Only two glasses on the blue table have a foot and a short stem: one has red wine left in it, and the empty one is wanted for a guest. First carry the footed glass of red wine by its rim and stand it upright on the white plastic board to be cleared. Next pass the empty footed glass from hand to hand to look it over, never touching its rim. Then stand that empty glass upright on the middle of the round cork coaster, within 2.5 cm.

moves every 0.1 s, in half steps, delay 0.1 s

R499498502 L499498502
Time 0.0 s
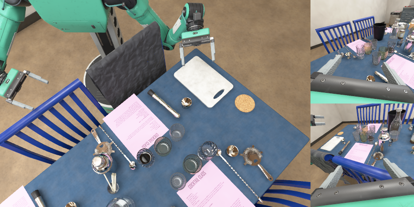C567 R374673335585545474469503405110e274707398 L535672367506531405403524501110e505737454

Le508494519
L500498503e521482550
Le529474569
L499498504e529468572
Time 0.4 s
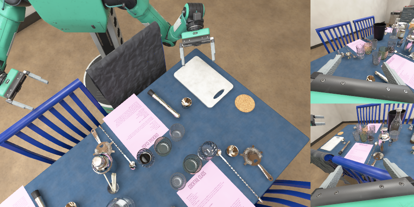C567 R374673335585545474470503405110e274707397 L535672367506531405403524501110e507735459

Le527464571
Le528462567
Le527458565
L500498503e527454563
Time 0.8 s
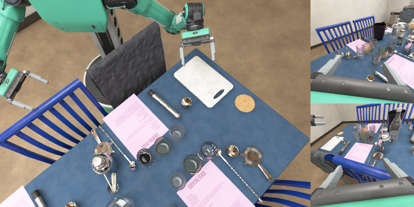C567 R374673335585545474469503405110e274707398 L535672367506531405403524502110e514727474

Le526450560
Le524452553
Le515468533
hold
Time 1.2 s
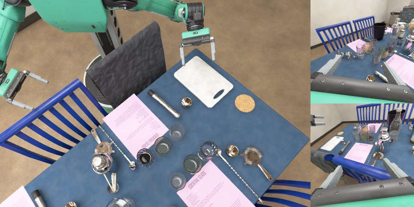C567 R374673335585545474469503405110e274707397 L535672367506531405403524502110e519717487

hold
Re492492501
R500498503e466464501
Re443438503
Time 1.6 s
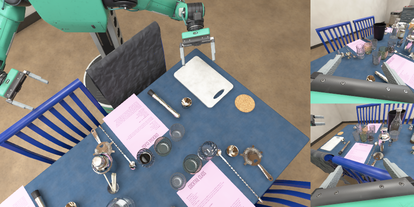C567 R374673335585545474469503405110e273706398 L535671367506531405403524502110e520715489

Re441426503
Re448426504
Re453428504
Re459426503
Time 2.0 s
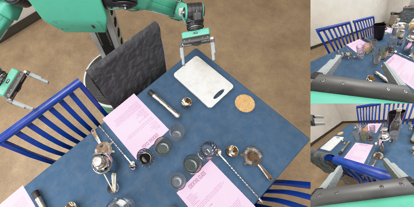C567 R374673335585545474469503405110e262691398 L535671367506531405403524502110e520715489

Re468430502
Re472430503
Re475430503
Re482434501
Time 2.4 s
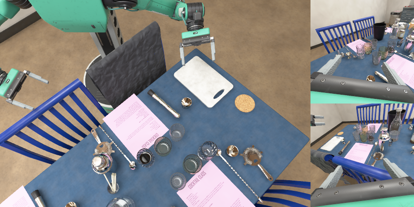C567 R374673335585545474469503405110e254675399 L535671367506531405403524502110e520715489

Re484436500
Re486436501
Re493442499
Re496444499
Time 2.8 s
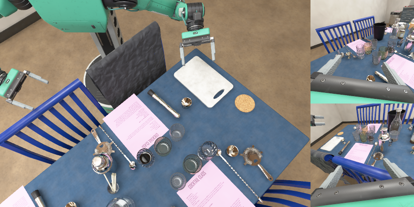C567 R374673335585545474469503405110e250661399 L535671367506531405403524502110e520715489

Re494440501
Re497440500 Le501502498
R497500503e499462502
Re499482502
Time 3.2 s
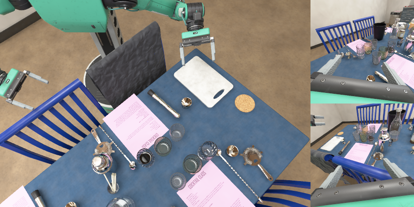C567 R374673335585545474469503405110e249648399 L535672367506531405403524502110e520715489

hold
hold
hold
L487490487503500503500
L475480467507502503500
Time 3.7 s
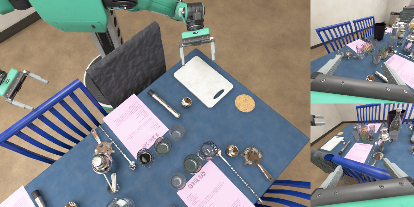C567 R374673335585545474469503405110e249646400 L535671367506531405403524502110e520715489

L462468449512506504500
L453462437515508507500e593426426
L448462430518508507500e596408416
L445466428519508505500e589398410
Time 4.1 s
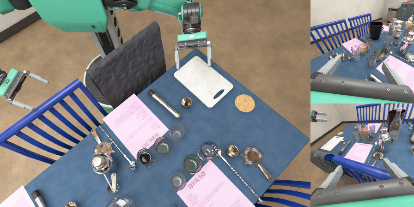C567 R374673335585545474469503405110e249646399 L527666356501539408402520507110e535705477

L444474424519508505500e577390408
L440482421519506505482e566380409
L440496421519506505500e550374412
L442506422519508505500e537368419
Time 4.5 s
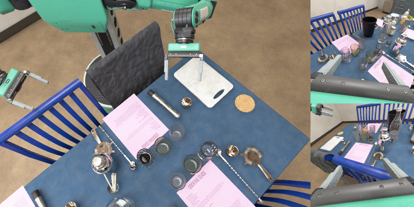C567 R374673335585545474469503405110e249646400 L515660338494552415402514515107e552681456

L442518422519508505500
L442530425517506504500
L445542428517506504500
L448550430516506503500
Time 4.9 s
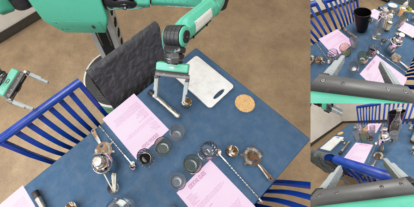C567 R374673335585545474469503405110e249646400 L502664320489564424403508521092e558652439

L450556434516506503500
L453560437516506503500e465416407
L457566439514506501500e455436400
L457570442516504500500e453452403
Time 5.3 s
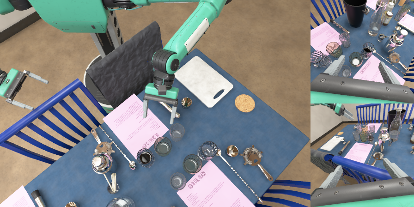C567 R374673335585545474469503405110e249645400 L491677305485573433404504526092e552628419

L458570443513504500500e445464402
L460566447513504500500e440462408
L469554459510504500500e445472422
L477540471507502501500e455482441
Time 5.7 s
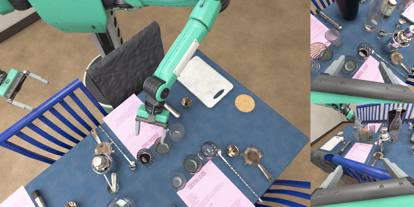C567 R374673335585545474469503405110e249645400 L482692292483580442404501530092e540618398

L489522486e474492466
hold
hold
hold
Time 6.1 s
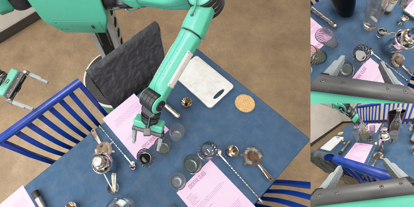C567 R374673335585545474469503405110e249645400 L478698287482582445405499530092e534616391

hold
hold
L500496503
hold
L499496504
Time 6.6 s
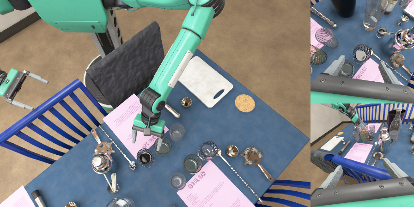C567 R374673335585545474469503405110e249645400 L479698288482582445405499530092e534616391

hold
hold
hold
L498518490501502498500e479492478
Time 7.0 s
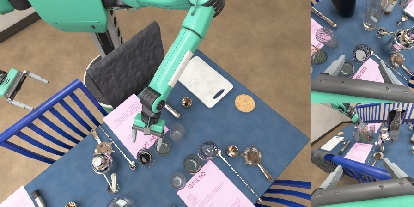C567 R374673335585545474469503405110e249645400 L479698288482582445405499530092e535616391

L494540479e463492457
L490554471e461506450
L491558467e465522448
L491546472
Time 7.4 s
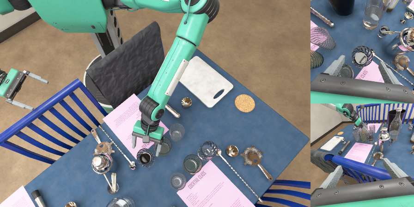C567 R374673335585545474469503405110e249645400 L477708283482582446405500531092e529615385

L494528482498500499460
L496512492498500499460
L498504499500500500460
L500500500500500500460
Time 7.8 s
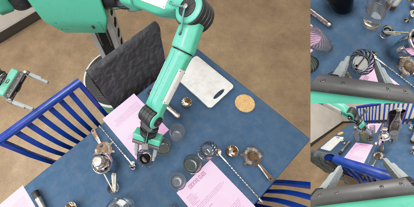C567 R374673335585545474469503405110e249645400 L476713279482582446405500531066e525618379

R502498501 L500500503500500500490
L500500503500500500490
L499500502499500502490
hold
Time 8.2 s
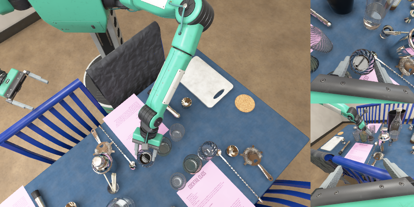C567 R374673335585545474469503405110e249645400 L476713279482582446405500531066e524618378

hold
hold
hold
L500484503
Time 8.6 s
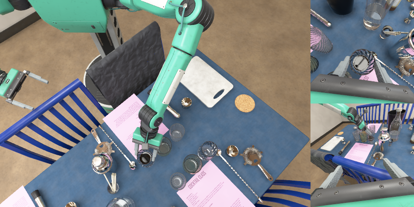C567 R374673335585545474469503405110e249645400 L476713279482582445405500531066e525618378

L500466503
L499438502500500500500
L497416503
L497400503e511476524
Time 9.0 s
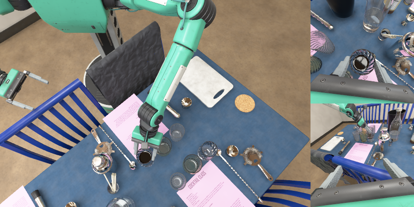C567 R374673334585545474469503405110e249645400 L476705279482582446405500531066e526616381

L501400506e513478526
L510402513499496502500e513474531
L518406525499490502500e514468540
L531426548500482500500e523470552
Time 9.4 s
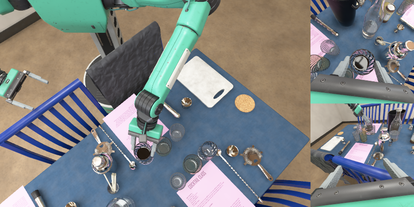C567 R374673335585545474469503405110e249645400 L477684280483582445404500529066e529610388

L546450568500474500500e529476562
L554474580500470500500e534486569
L559488583500468500500e539498570
L560496585500466500500e540510568
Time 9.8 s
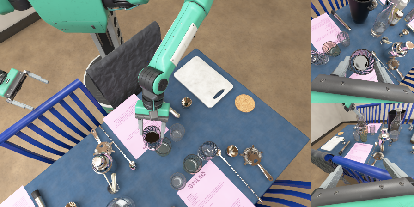C567 R374673335585545474469503405110e249646400 L488675295494582443400500510066e536604402

L559498586500466500500e540522568
L557500585500468500500
L557498585500468500500
L559498586500466500500
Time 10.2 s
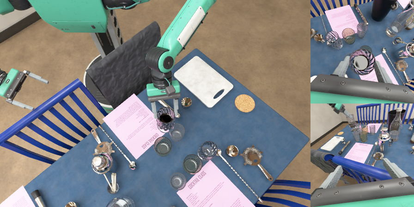C567 R374673335585545474469503405110e249645400 L501674313508582443401500485066e546609419

L556498584500468500500
L544498569501474498500
L534498553501480498500
L529498544500482500500e522614520
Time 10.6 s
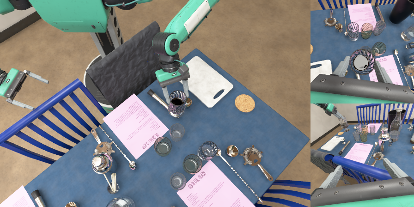C567 R374673335585545474469503405110e249645400 L513674329521582447407500464066e554625434

Re500502500 L529496544500482500500e517674504
L531498548500482500500e499688492
L534498550500482500500e487650497
L537500556500480500500e484604513
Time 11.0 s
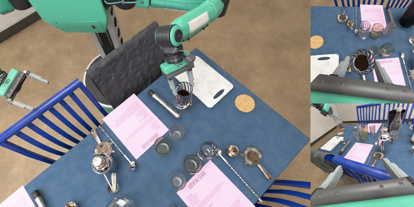C567 R374673335585545474469503405110e249646400 L520674339527582450412500452066e557659435

L544498566498476499500e483582525
L553498581500470500500e486562543
L559502589500466500500e489542558
L561504590501466498500e492526568
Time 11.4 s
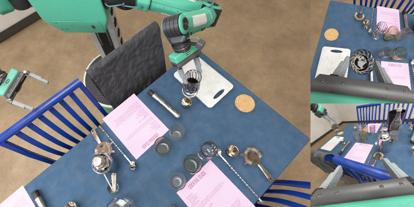C567 R374673335585545474469503405110e249645400 L530674353536582456423499436066e553679441

L558514588501468498500e492522581
L556526584501472498500e487518590
L551544577501478498500e480518602
L543560568501482498500e476508609
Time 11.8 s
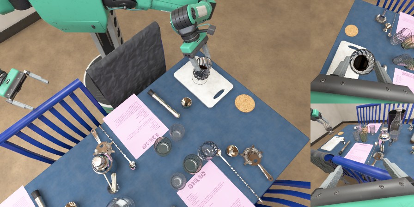C567 R374673335585545474469503405110e249646399 L543679371545582465439500421066e550686458

L534572556500488500500e467514602
L528578545500494500500e458528584
L518580532e459532567
L510576523e464526551
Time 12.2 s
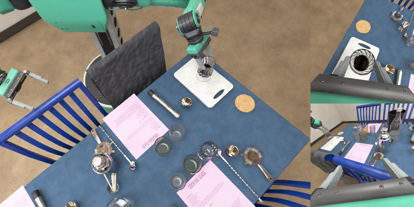C567 R374673335585545474469503405110e249645399 L550696382547582469445500417066e543691480

L503560513e475516534
L501540506
L499528502
L497522503
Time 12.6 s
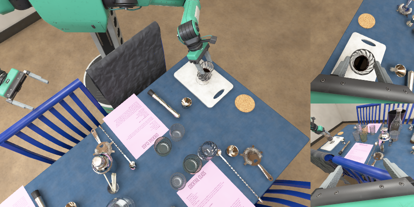C567 R374673335585545474469503405110e249646399 L552709384548582469445500417066e536695489

L497512503
hold
hold
hold
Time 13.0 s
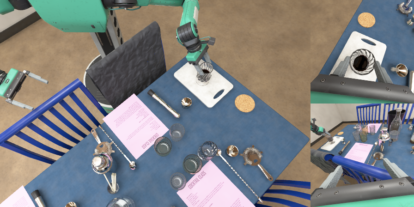C567 R374673335585545474469503405110e249646399 L551711384548582468445500417066e535696490

L503508503502498501524
hold
hold
hold
